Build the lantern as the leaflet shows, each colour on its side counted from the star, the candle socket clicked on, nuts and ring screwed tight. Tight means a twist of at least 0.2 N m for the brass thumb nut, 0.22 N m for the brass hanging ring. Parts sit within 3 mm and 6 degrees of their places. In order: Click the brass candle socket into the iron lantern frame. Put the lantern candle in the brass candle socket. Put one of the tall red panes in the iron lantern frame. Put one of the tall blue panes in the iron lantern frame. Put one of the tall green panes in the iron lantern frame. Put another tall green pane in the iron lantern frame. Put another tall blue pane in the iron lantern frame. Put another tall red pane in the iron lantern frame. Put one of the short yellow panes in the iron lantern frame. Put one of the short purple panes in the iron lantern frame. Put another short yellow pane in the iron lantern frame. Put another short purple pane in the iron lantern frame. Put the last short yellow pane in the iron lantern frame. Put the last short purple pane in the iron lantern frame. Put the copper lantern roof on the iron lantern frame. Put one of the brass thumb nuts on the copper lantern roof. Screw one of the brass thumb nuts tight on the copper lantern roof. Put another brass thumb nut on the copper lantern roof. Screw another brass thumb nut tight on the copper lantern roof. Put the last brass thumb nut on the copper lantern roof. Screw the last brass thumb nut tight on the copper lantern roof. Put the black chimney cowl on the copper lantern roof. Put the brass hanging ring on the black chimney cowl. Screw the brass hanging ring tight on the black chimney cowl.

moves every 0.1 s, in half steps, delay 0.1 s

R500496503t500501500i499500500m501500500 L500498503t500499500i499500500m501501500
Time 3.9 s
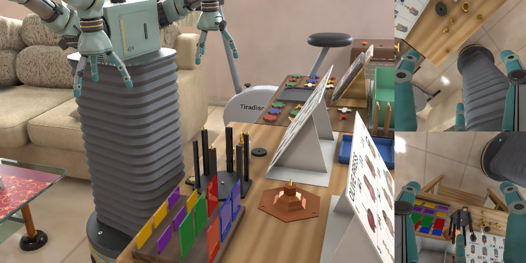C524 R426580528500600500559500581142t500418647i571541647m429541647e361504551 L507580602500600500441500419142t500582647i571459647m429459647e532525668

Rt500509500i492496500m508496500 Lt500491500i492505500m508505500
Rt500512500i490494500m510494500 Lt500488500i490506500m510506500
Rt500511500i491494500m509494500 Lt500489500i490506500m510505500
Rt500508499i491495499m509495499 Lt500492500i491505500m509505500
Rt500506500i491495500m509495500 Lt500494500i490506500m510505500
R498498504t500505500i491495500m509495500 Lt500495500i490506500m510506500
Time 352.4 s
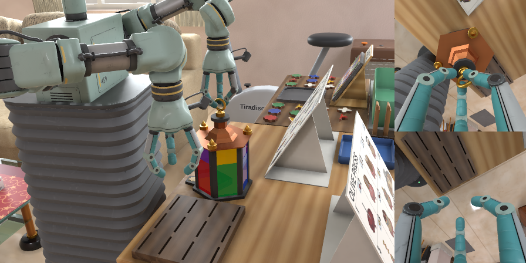C524 R481599437500600500515500401044t500470647i526515647m474515647e415537412 L509595523500600500582500442016t500514645i514492646m482494647e510523593

Lm503498500
hold
hold
L498500501500510500500
L500500500500518500500
L500500500500526500500
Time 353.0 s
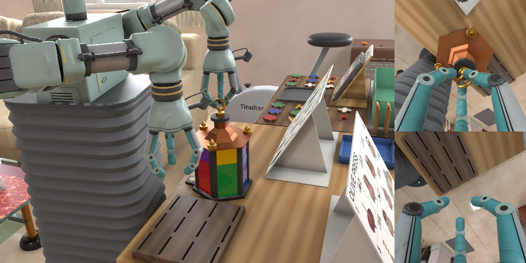C524 R481599437500600500515500401044t500470647i526515647m474515647e415537412 L510595523500600500578500438017t500514645i514492646m481494647e510523593

L500500500500530500500
L500498500500530500500i501500500
L500498500500530500500
L500498500499530498500
L500500500499532498500
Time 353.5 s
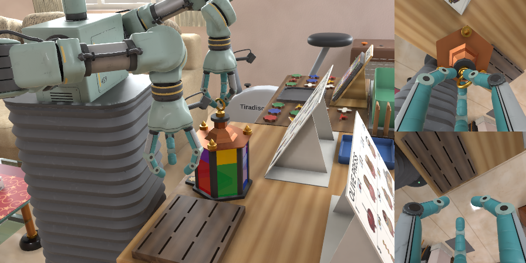C524 R481599437500600500515500401044t500470647i526515647m474515647e415537412 L510595523499600500566501425018t500514645i514492646m480494647e510523593

L500500500499532498500
L499498498500530500500
L497498500502522499500
hold
hold
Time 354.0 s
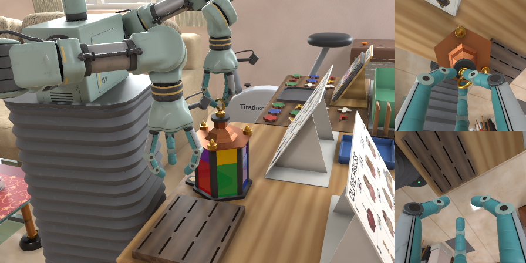C524 R481599437500600500515500401044t500470647i526515647m474515647e415537412 L511595523500600500552500414018t500514645i514492646m479495648e510522592

hold
hold
L497500500500510500500
L497500500500516500500
L497500500500522500500
L497500500499524498500
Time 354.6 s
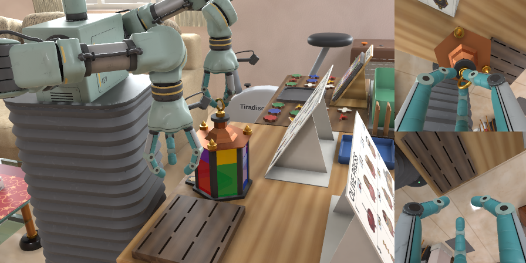C524 R481599437500600500515500401044t500470647i526515647m474515647e415537412 L511595523500600500548501412019t500514645i514492646m478495648e510522592

L497500500499526498500
L497500500500526500500
L497500500500526500500
L497500500500524500500
L494500499500518500500
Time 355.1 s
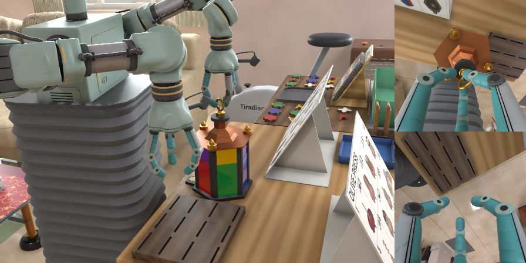C524 R481599437500600500515500401044t500470647i526515647m474515647e415537412 L512595523500600500533500406019t500513645i514492646m477495648e510522592

L494500499
hold
hold
hold
L492498503499488498500i501499500m506500498
L492498503499468498500t500508501i503498500m504498498
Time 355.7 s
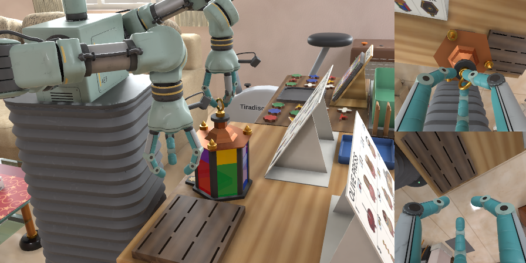C524 R481599437500600500515500401044t500470647i526515647m474515647e415537412 L512595523500600500529500404019t500513645i514492646m476496648e510522592

L492498506499446498500t500511502i506496500m501496499
L493498508500430500500t500511501i506496500m499496499
L493490508500428500500t500511502m499495500
L494480509500434500500t500508501m501492500
L496456508500454500500t500502501m502495500
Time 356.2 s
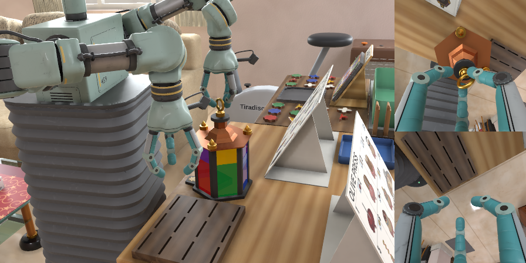C524 R481599437500600500515500401044t500470647i526515647m474515647e415537412 L511595524500600500566500425034t500526646i521488646m477490647e510522593

L497432512t500504500i505497500m498495500
L493422535t500511500i512493500m489494500
L485426568t500519500i518490500m482490500
L478444608t500524500i522487500m478487500
L473462642t500526500i524486500m476486500
